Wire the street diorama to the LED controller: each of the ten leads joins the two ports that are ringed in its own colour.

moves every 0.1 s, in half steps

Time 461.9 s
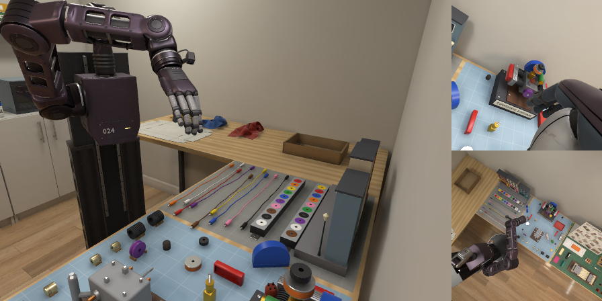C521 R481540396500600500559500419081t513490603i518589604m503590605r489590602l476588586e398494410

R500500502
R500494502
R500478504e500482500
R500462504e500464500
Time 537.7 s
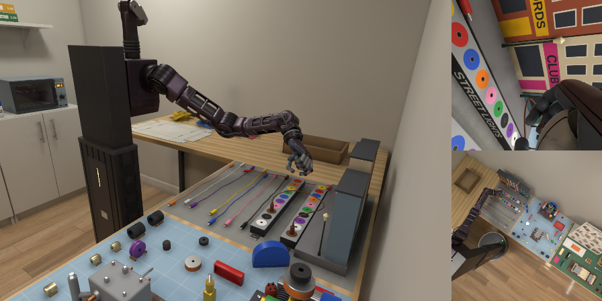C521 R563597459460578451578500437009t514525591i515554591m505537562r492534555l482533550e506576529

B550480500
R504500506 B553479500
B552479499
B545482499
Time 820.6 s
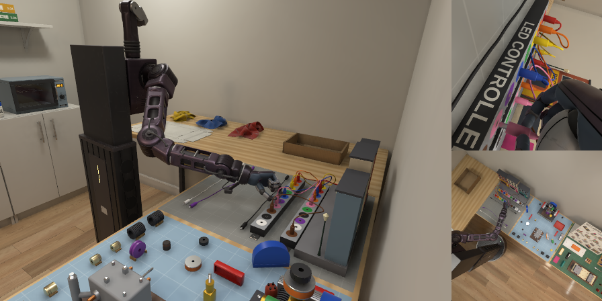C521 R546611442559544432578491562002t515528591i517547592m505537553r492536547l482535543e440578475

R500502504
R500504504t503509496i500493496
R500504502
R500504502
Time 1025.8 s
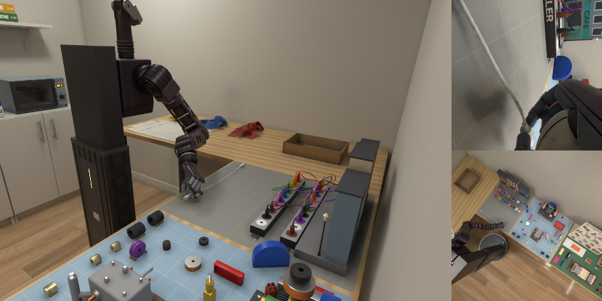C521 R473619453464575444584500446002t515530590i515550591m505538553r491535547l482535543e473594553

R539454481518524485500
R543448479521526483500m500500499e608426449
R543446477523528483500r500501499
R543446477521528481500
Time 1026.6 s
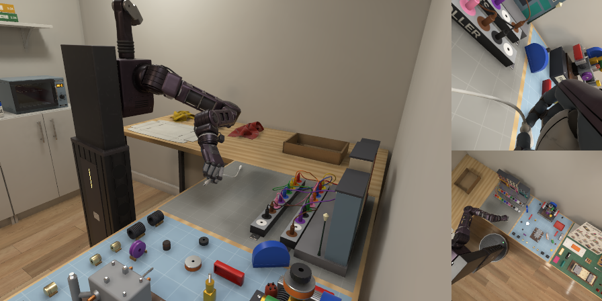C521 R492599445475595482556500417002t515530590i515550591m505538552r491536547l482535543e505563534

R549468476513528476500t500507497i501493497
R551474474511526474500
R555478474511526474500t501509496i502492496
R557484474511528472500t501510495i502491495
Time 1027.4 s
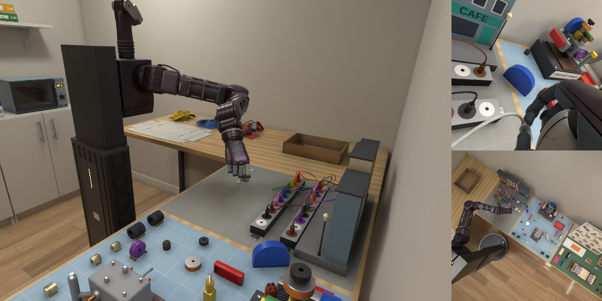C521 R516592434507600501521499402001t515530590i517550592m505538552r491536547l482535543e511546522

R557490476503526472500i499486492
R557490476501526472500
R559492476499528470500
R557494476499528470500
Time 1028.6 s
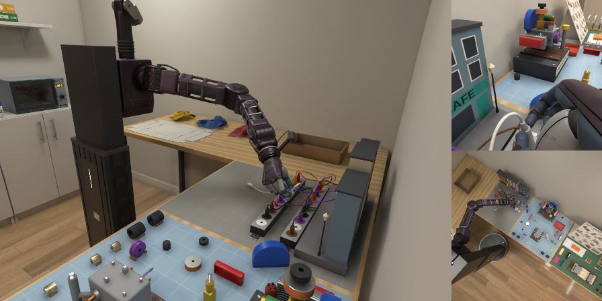C521 R549596419558576471458498409002t517530591i515550592m505538552r491536547l482535543e511545514

R514556494491520478500
R510556496492514486500
R504548496
R506534494
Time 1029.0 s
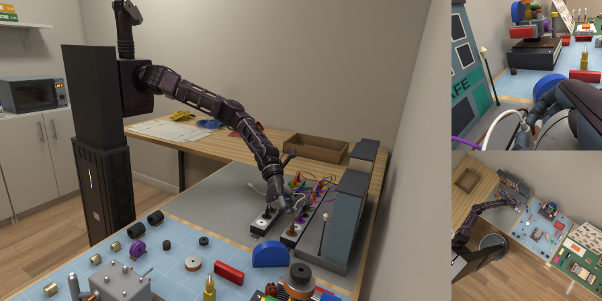C521 R552607417562568461449497414002t517530591i515550592m505538552r491536547l482535543e506561512

R508522492
R508510494
R506500498t499507497
R502496500
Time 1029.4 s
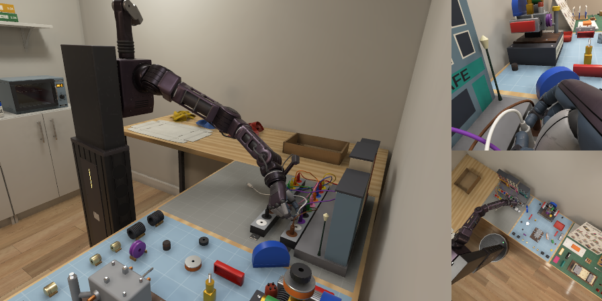C521 R554611415563567461449498414002t517530591i515550592m505538552r491536547l482535543e503565508

hold
hold
R498498502
hold
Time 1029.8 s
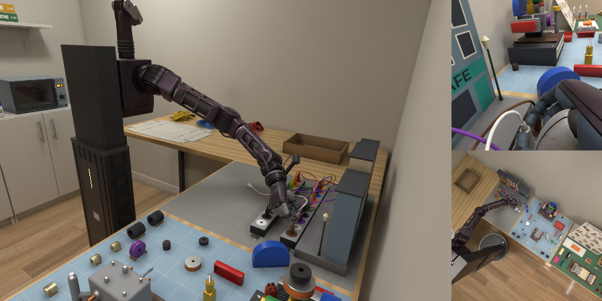C521 R555611415563568461449498414002t516530591i515550592m505538552r491536547l482535543e503565508

hold
R500500500498498496500
R502504498498494494500
R500506498498492494500
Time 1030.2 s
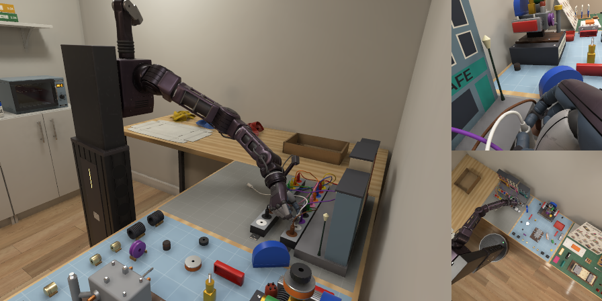C521 R555612415565566462450498413002t516530591i515550592m505538552r491536547l482535543e503566507

R498504500496494496500
hold
hold
hold
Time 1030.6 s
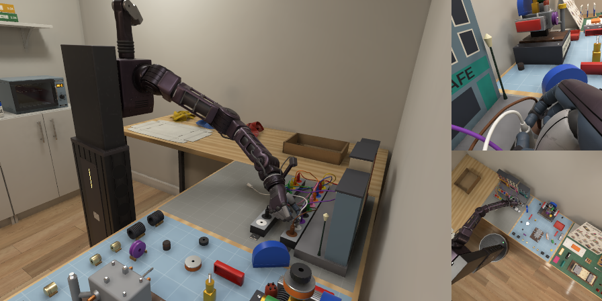C521 R556612415567564462452498412002t516530591i515550592m505538552r491536547l482535543e502566507

hold
hold
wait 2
R496500502
R496502502
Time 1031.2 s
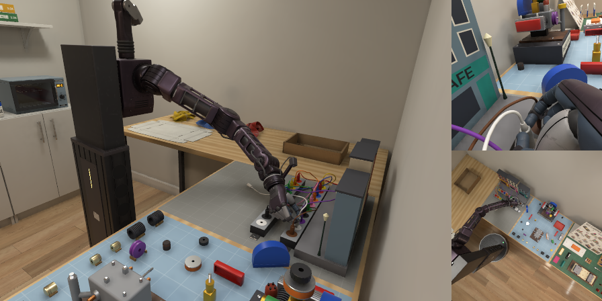C521 R555613415567564462452498412002t516530591i515550592m505538552r491536547l482535543e502566507

hold
R498502504
R498504504t500509496i502492496
R498504504t500510495i502491495
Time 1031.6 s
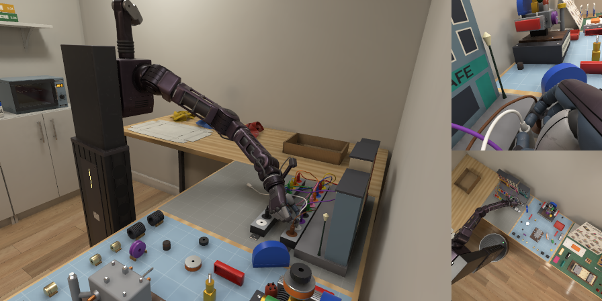C521 R555613415567564462452498412002t516530591i515550592m505538552r491536547l482535543e502567507

R498504504t500511494i502489494
R498502504t501513493i502488493
Rt501514492i502487492
Ri503486492
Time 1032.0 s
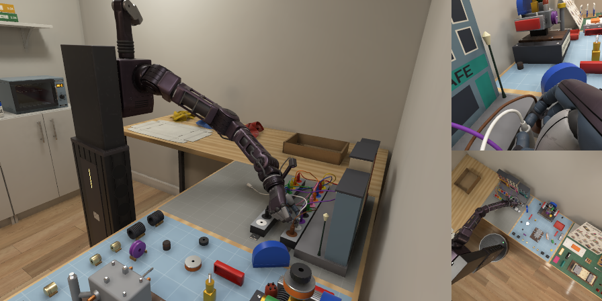C521 R555613415567564462452498412001t516530591i516550592m505538552r491536547l482535543e502567507

hold
Rt501515491
R498502504i503486491
R496502506
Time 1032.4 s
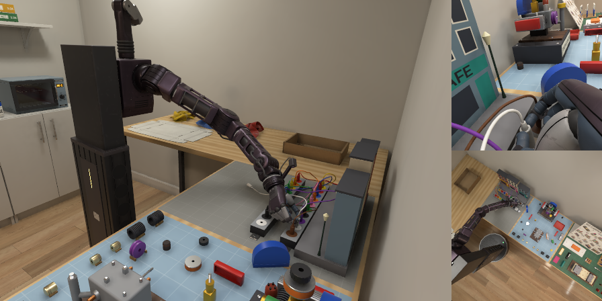C521 R555613415567564462452498412001t516530591i515550592m505538552r491536547l482535543e502567507

R496502508
R496504508
hold
hold
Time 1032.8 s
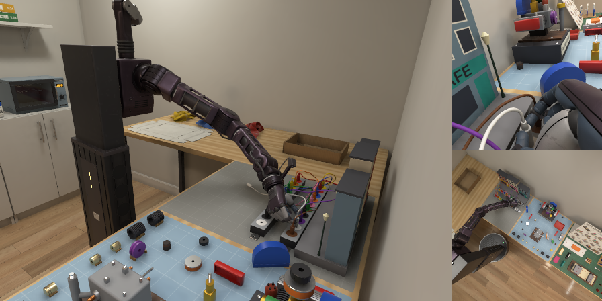C521 R555613415567564462453498412001t517530590i515550592m505538552r491536547l482535543e502567508

hold
hold
R498504508502500500500
R498506508502500502500
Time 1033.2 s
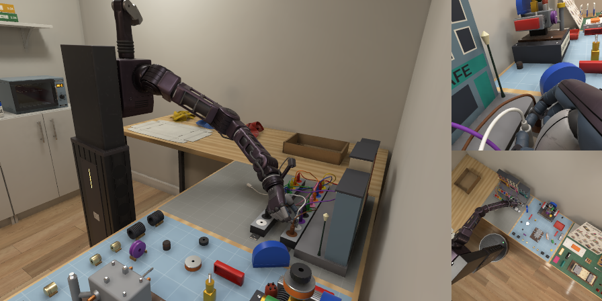C521 R555613415567564462453498412001t517530590i515550591m505538552r491536547l482535543e502567508

R500508510504500504500
R500510510504500504500
R500510508502500502500
R500508508
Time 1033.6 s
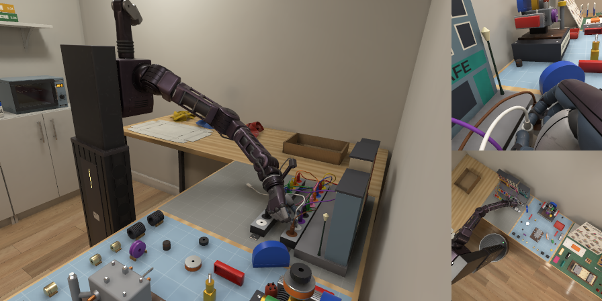C521 R555614416565566464453498412001t517531590i515550592m505538552r491536547l482535543e502567507

Rt499515492i503484490
hold
hold
hold
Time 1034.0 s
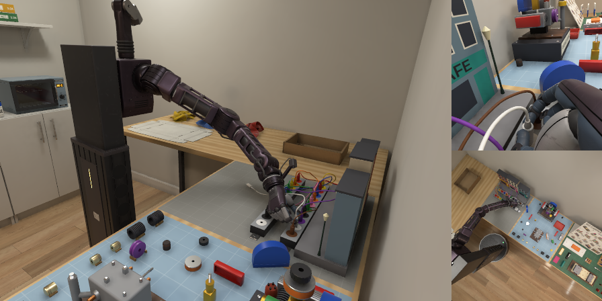C521 R555614416565567464453498412000t517532590i516550592m505538552r491536547l482535543e502567507

hold
R500504506500500500500
R500502504500498500500
R500502502500496500500
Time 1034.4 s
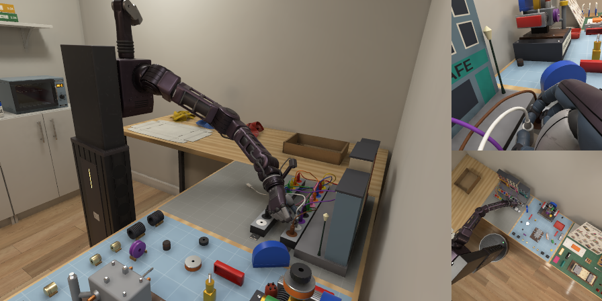C521 R555614416565567464454498411000t517532589i516550592m505538552r491536547l482535543e502566507

R500502502t500513493
hold
hold
R500500502
R500500500
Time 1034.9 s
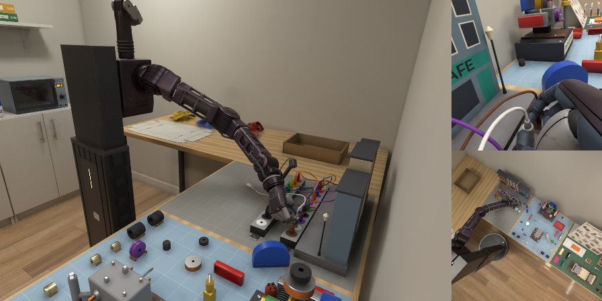C521 R555614416566567465455498411000t516532590i516550592m505538552r491536547l482535543e502566507

R502502500
Rt501514492i502486491
hold
R502504502
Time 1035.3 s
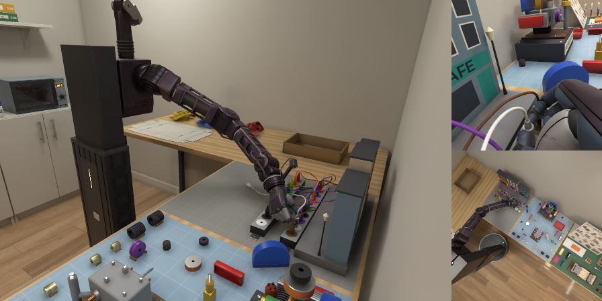C521 R556614415566566465455498411000t516532589i515550591m505538552r491536547l482535543e502566506

R500506502
hold
hold
R500506504
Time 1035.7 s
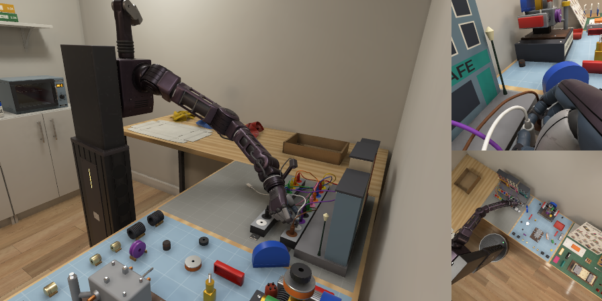C521 R555614415566566465455498411000t516532589i515550591m505538552r491536547l482535543e502567506

hold
hold
R502504504502492502500
R500502504504486504500
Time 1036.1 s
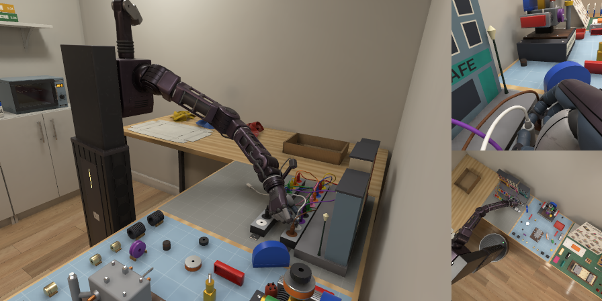C521 R556614415566567467458498409000t516532589i515550592m505538552r491536547l482535543e502566506

R498502504504484508500e516458489
R498502502502482510500e504484490
R498502502502480512500
R500502502502480514500e490522498
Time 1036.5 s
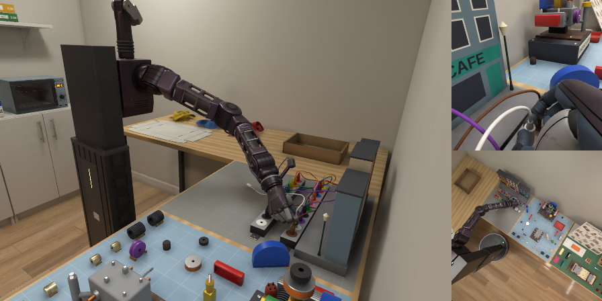C521 R555614416565572475467496406000t516532589i515550592m505538552r491536547l482535543e504561505

R502502502502488510500
R500500502t500510495i502490495
R498500502500498500500
Ri502490494
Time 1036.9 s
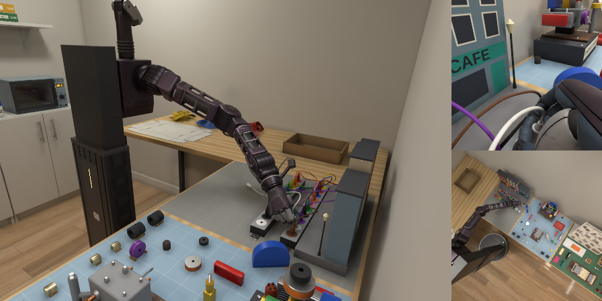C521 R555615416563574478473495404000t517536588i516544590m505538552r491536547l482535543e503563504

Rt500511494i502489493
Rt501514491i503486491m500500501
R500494502500498502500t502519486i504482486
R500484502502498506500t502520485i504481485
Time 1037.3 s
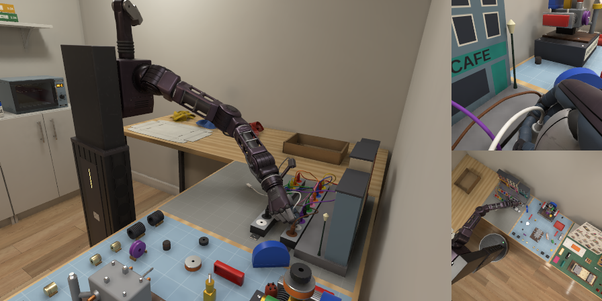C521 R555614416563575479473496404000t516536589i516544591m505538552r491536547l482535543e503563505

R500470502504496510500
R498456500504494514500t502519486i504482486
R498446500507490520500t502516489i504484489
R500442500509488524500t502518486i504482486
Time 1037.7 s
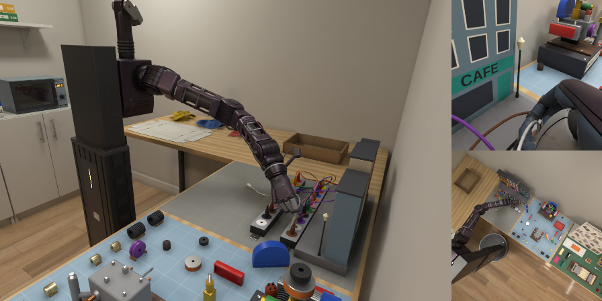C521 R556605416554583486479497402000t516537590i516544591m505538553r491536547l482535543e506557504

R500452500509490522500t503520484i505480484
R500468502505494516500t503521482i505480482
R498482500t502518486i504482486m500500499
R498494502t501514490i503486490r500501499l500501499
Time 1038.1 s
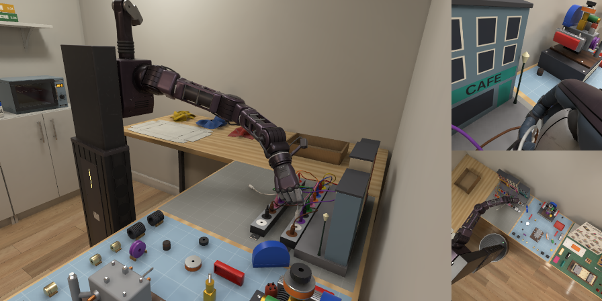C521 R555600415546589491483498401000t516537590i516544591m505538552r491536547l482535543e506553502

Rt500510494i502489494
Ri502489493
Rr500499500
Rt500511493
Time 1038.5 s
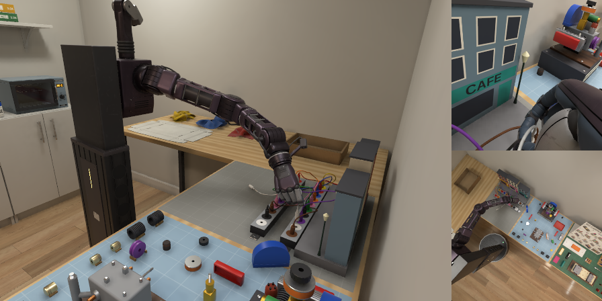C521 R555600416546588491483499401000t516536590i516544592m505538552r491537546l481536542e506553502

Rm500500501
R496490504502496500500l500499501
R492478506502494502500
R480466511500486506500
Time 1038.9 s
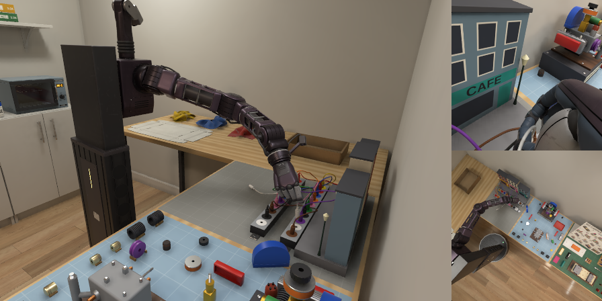C521 R554597416545589493486499401000t516536590i516544592m505538553r491536546l481535543e507551503

R469456517500478508500
R455460523500470508500
R441474526500464510500
R435488530500462512500t501514491i503487490
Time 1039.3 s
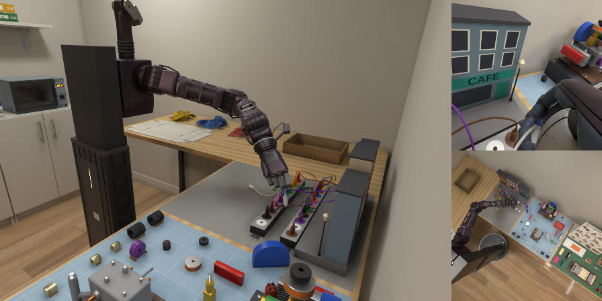C521 R544590421539592502509499400000t516536590i516544592m505538553r491536546l481535543e509548509

R433496532500462512500t501516489i503485488
R433502532498460510500t502518487i504483486
R433502530498460510500t503520484i505481484
R433504530496460512500t503522482i505479482e500496498
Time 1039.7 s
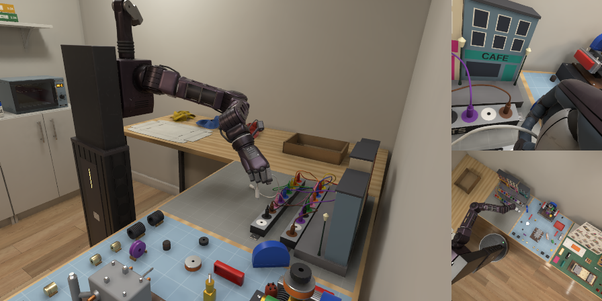C521 R532591427532594510533499406000t516537590i516544592m505538553r491536546l481535543e509550511

R435508530496462512500i505479481e502480490
R435514528496462512500e503470482
R435518526496462512500e501468474
R439526524494460510500e499468470
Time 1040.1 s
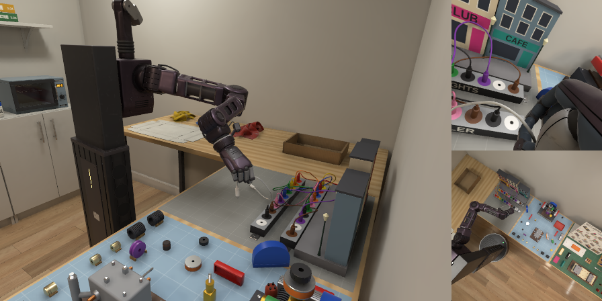C521 R516594434519597514561499421000t516537590i516544592m505538553r491536546l481535543e510545508

R451526518494468508500e497476472
R476514509498484504500
hold
hold
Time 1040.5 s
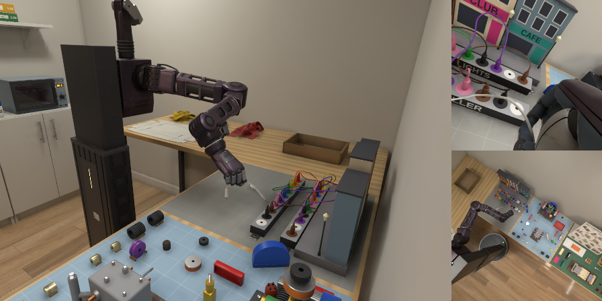C521 R512597435516598514569499428000t516537590i516544592m505538553r491536546l481535543e509542505

hold
hold
hold
R494506500498496502500
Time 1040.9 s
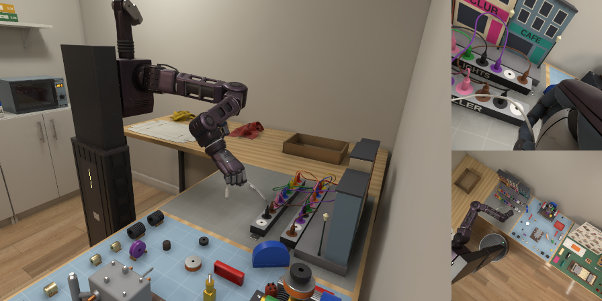C521 R512597435515598514569500428000t516537590i516544592m505538553r491536546l481535543e509542505

R488514496496490504500e497494484
R478528487492480508500e491478462
R473538483488474510500e487478454
R473544483488474510500e485480454
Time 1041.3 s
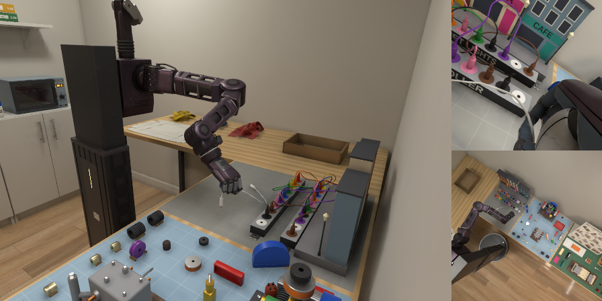C521 R508603433509599510578499437000t516537590i516544592m505538553r491536546l481535543e508539498

R476542489490478508500e485486460
R486536500494486506500e487484466
R494530508496492504500e493488482
R499524516t502519486i504482485m500500499e498490494
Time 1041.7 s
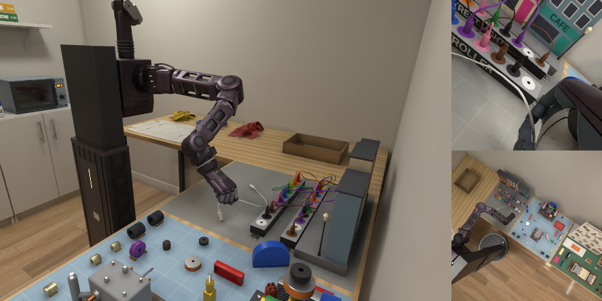C521 R504612432504600506585500447000t516537590i516544592m505538553r491536546l481535543e505536492

R505520522t502518486e502496504
R505516524t503520484i505480483
R507514526t503522482i505479481
R507514526m500500501
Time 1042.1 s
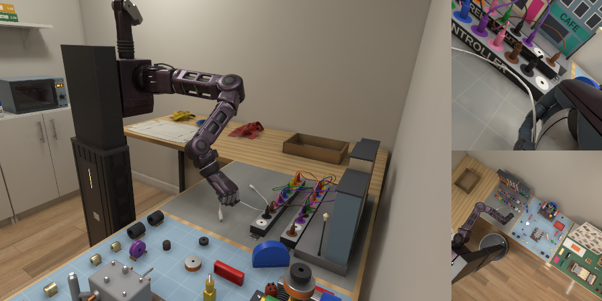C521 R506616437504600506585500447000t516537590i516544592m505538552r491536546l481535543e506535493

R507516524
R507518524t502519485i504482485
R507520522t501515490i503485489m500500499r500501499l500501499
R505520520t500511493i502489493
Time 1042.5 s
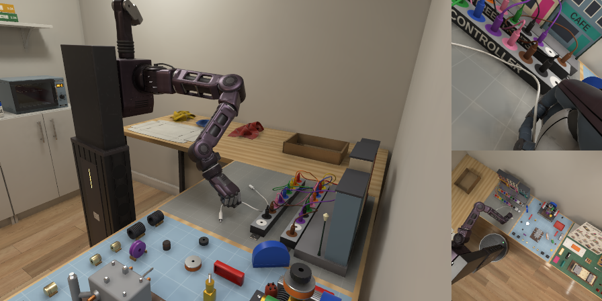C521 R507620441504600506585500447000t516537590i516544592m505538552r491536546l481535542e507535495

R505520518
R504516514i502489492r500500501l501500500
R502510508m500500501
R500504506
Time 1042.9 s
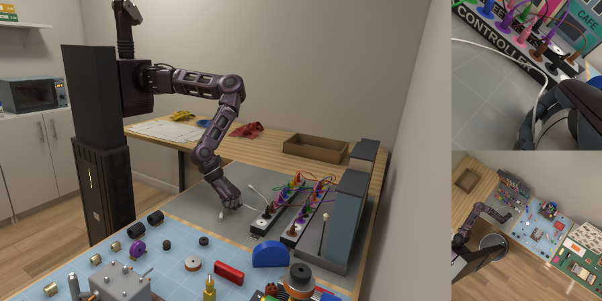C521 R508623443504600506585500447000t516537590i516544592m505538552r491537547l481536542e507536495

hold
R500498502l500500501
hold
hold
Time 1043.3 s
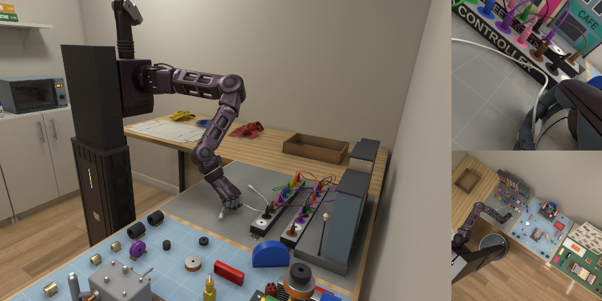C521 R508623443503600506585500447000t516537590i516544592m505538553r491537547l481536543e507536495

hold
hold
Rt500508495i502492494m500500501r500499501l501499500
Rt498494502i499505500m500499504r500498503l500500501
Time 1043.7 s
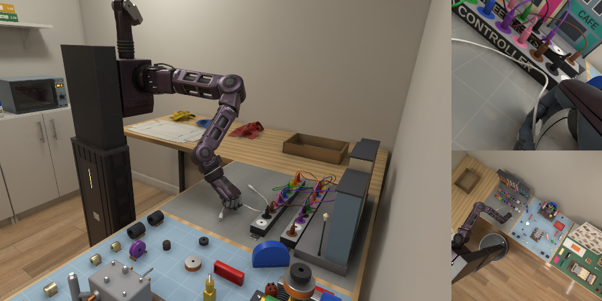C521 R508623443503600506585500447000t516537590i516544592m505538553r492536547l481535543e507536495

Rt497477505i497522503m500498505r500498506l501497504
Rt497471504i497527502m500499505r500498507l500498504
Rm500500505
Rt499487499m500500505l500500502
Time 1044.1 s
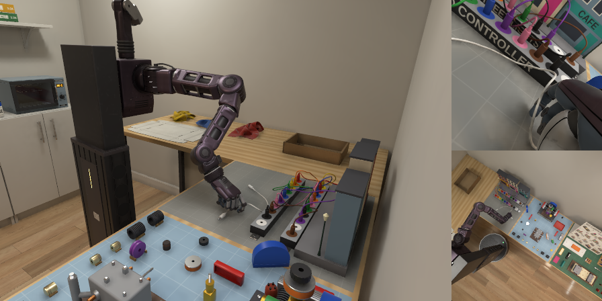C521 R508623443503600506585500447031t513510594i513570594m505536560r492534555l481533547e507536495

Rt500495499r500500501
Rt500498499m500500502
Rl501500501
Rl501500501
